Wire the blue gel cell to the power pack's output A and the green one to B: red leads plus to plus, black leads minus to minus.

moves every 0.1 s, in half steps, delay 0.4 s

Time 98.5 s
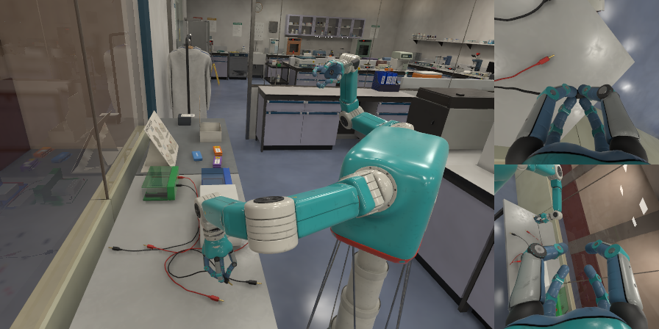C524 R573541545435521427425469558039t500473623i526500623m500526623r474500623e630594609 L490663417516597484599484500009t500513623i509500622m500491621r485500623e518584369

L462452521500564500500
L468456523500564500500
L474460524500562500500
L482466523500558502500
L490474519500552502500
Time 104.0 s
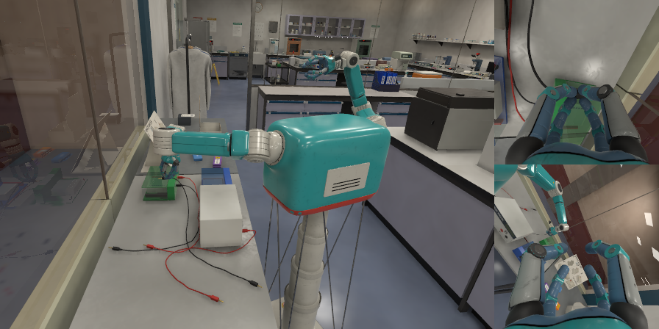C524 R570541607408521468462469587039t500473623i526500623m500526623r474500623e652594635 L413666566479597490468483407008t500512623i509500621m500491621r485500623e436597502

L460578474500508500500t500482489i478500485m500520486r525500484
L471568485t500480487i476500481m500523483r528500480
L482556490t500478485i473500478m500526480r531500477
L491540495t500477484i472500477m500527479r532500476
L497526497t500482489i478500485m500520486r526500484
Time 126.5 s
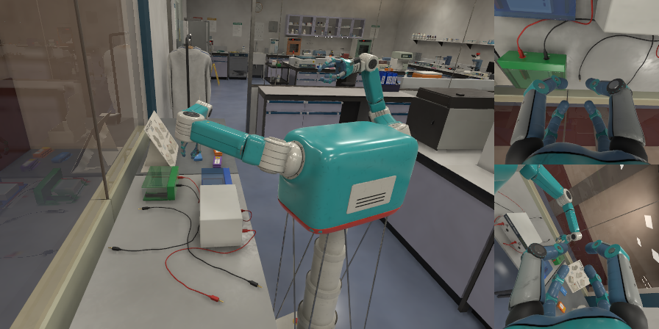C524 R583541582408521468463469587039t500473623i526500623m500526623r474500623e665594610 L436637572470595493581522445040t500527623i527500623m500474623r473500623e456582503

L515580416500496500500
L526586427e489516441
L530586440e493514461
L530580454
L523564468
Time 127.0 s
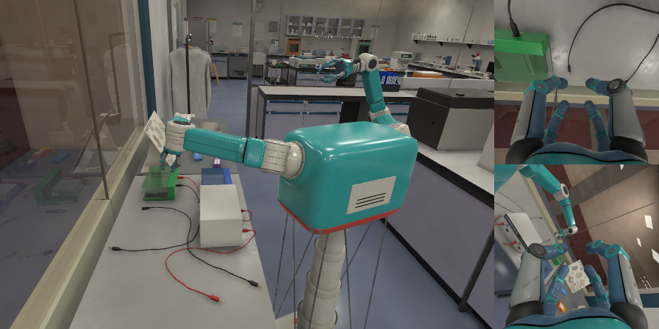C524 R583541582408521468463469587039t500473623i526500623m500526623r474500623e664594610 L419649553470595493582522447040t500527623i526500623m500474623r473500623e450587487

L517546479
L511522491
hold
hold
hold
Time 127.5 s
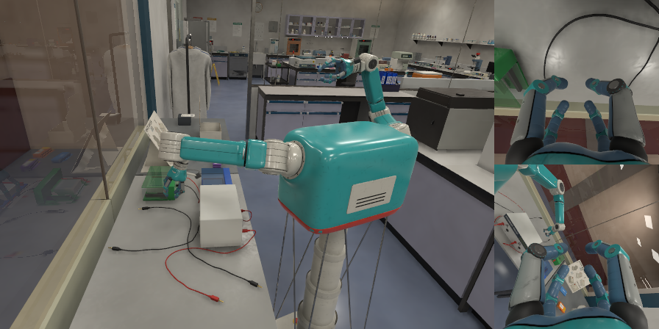C524 R583541582408521468463469587039t500473623i526500623m500526623r474500623e665594610 L426671539469595492583523448040t500527623i526500623m500474623r473500623e448592477

B504500500
B516500500
B531500500
B542500500
B548500500
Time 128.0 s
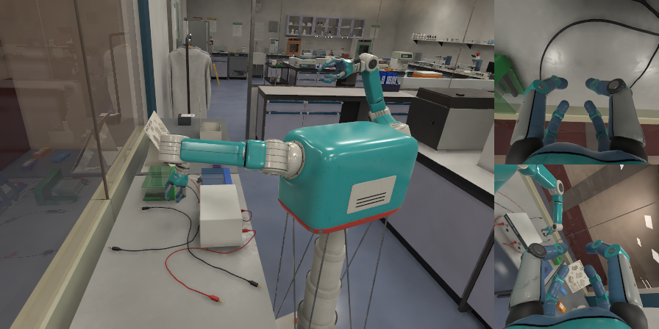C524 R583541582408521468463469587039t500473623i526500623m500526623r474500623e665594610 L427674538470595492583522448040t500527623i526500623m500474623r473500623e448593476

B548500500
L500496496500498500500 B541500500
L502496495 B528500500
hold
hold
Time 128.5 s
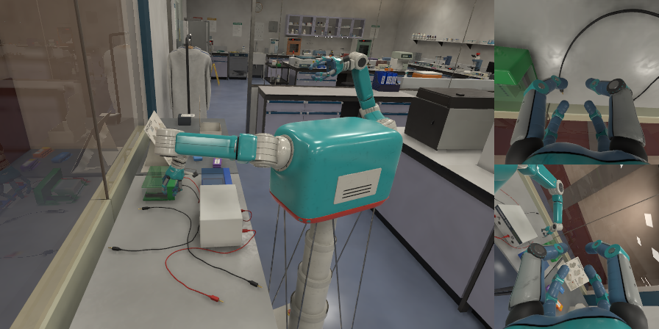C524 R574541598408521468463469587039t500473623i526500623m500526623r474500623e657594626 L419674554470595492583522448040t500527623i526500623m500474623r473500623e440593492

hold
hold
hold
hold
hold
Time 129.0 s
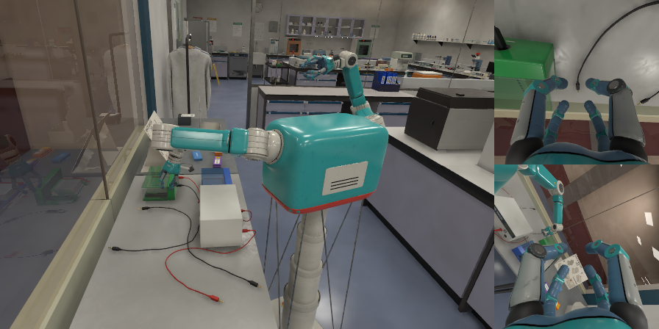C524 R569541608408521468463469587039t500473623i526500623m500526623r474500623e651594636 L414674564470595492583522449040t500527623i526500623m500474623r473500623e435593503

hold
hold
R500498500
L497498497
L481500493500498500500
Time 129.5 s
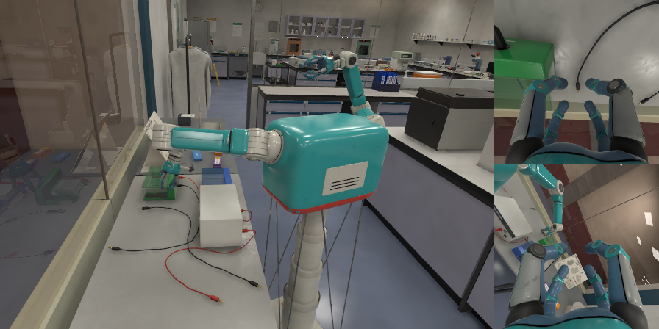C524 R569541608408521468463469587039t500473623i526500623m500526623r474500623e651594637 L414674564470595492583522449040t500527623i526500623m500474623r473500623e435593503

L464502488
L444508484500498500500
L430512481500496500500
L428516482
L437520482502498499500
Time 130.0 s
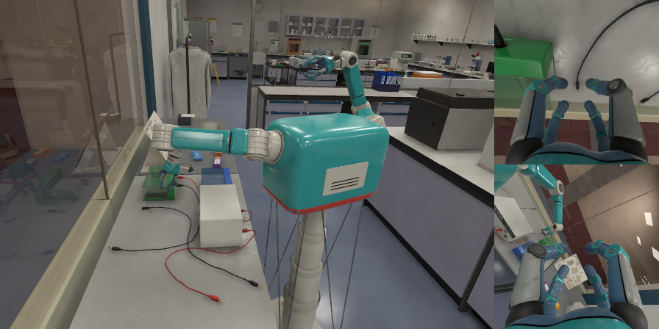C524 R569541608408521468463469587039t500473623i526500623m500526623r474500623e651594636 L412674564470595492583522449040t500527623i526500623m500474623r473500623e435593503

L457524487
L477524493
L492514497
L499502498
hold
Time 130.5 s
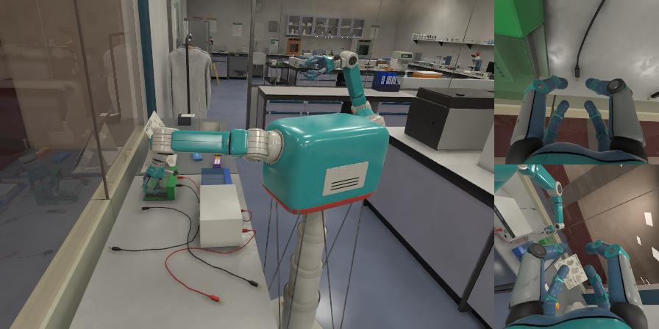C524 R569541608408521468463469587039t500473623i526500623m500526623r474500623e651594636 L395679559471595491585522452040t500527623i526500623m500474623r473500623e435597503

hold
L501514497500498500500
L501532497
L504550498
L504558498
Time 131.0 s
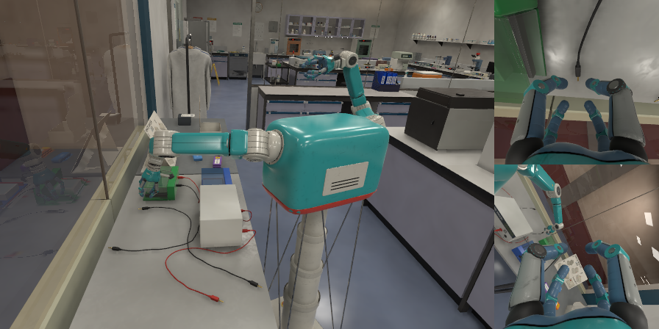C524 R569541608408521468463469587039t500473623i526500623m500526623r474500623e651594636 L392683558471595491585522452040t500527623i526500623m500474623r473500623e435599504

L503554497e506532519
L502540499e506522519
L502524499
L501516497
hold
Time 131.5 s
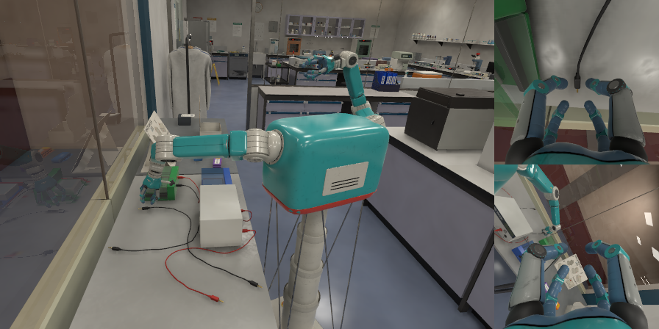C524 R569541608408521468463469587039t500473623i526500623m500526623r474500623e651594636 L392693558471595491585522452040t500527623i526500623m500474623r473500623e436606507

hold
Li501500500
Lt500501501
Lt500497501i496500500m500505500r504500500
L499504498t500496501m500506500r505500500
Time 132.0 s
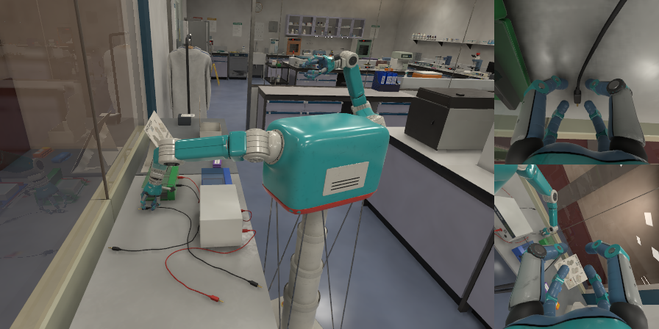C524 R570541608408521468463469587039t500473623i526500623m500526623r474500623e651594636 L392700558471595491585522452039t500526623i526500623m500474623r473500623e437609510

L497504497500498500500r505500500
Lt500496500i496500500m500506499r505500499
L496504495t500496501i496500501m500506500r505500500
Lt500496501i496500501m500506500r505500500
L498504496t500496500i496500500m500505500r504500500
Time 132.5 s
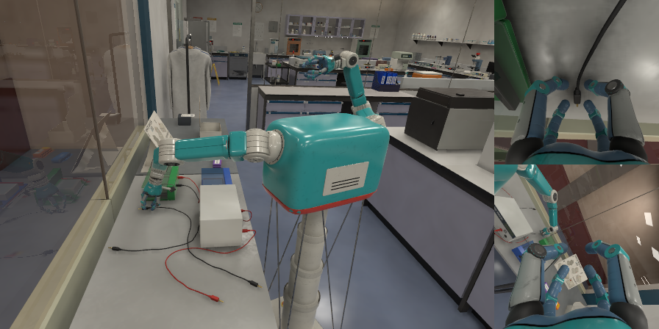C524 R570541608408521468463469587039t500473623i526500623m500526623r474500623e651594636 L392700558471595491585522452033t500523623i524500623m500476624r476500623e437610510

Lt500496500i495500500m500506500r505500500
L499504498t500496500i495500500m500506500r505500500
Lt500497501m500501500r500500499
Lt500502501i496500501m500500499r499500500
L499504498i495500500
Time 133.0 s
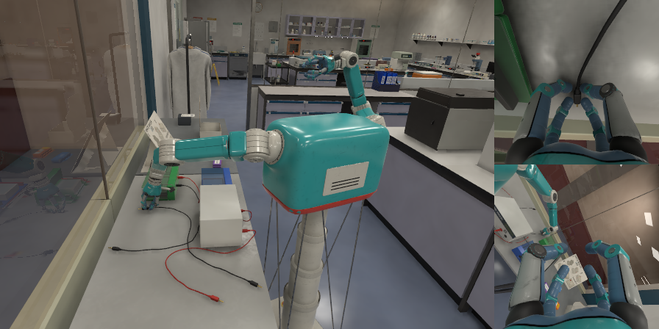C524 R570541608408521468463469587039t500473623i526500623m500526623r474500623e651594636 L392700558471595491586522453018t500515623i517500623m500484624r482500623e438610510

Lt500501500i498500500m500503499r501500500
Lt500490496i488500493m500516492r514500493
L501502497t500482490i477500483m500528483r526500484
L501492497t500477484i469500474m500534473r533500475
L501480497i471500476m500533474r532500477
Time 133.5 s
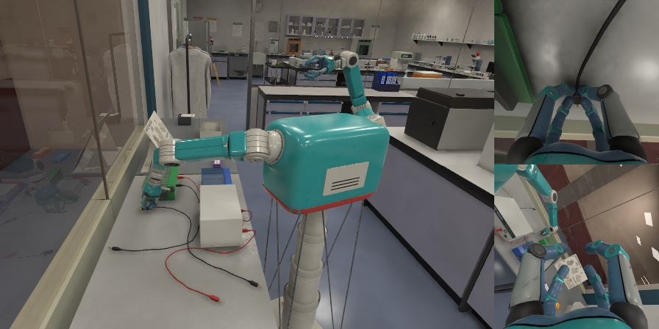C524 R570541608408521468463469587039t500473623i526500623m500526623r474500623e651594636 L392700558471595491586522453015t500513623i511500624m500485624r482500624e438610510

L499466498t500482488i475500481m500530478r529500480
L500460500t500488493i480500486m500525484r523500486
L502462499
L502468499
L500480500
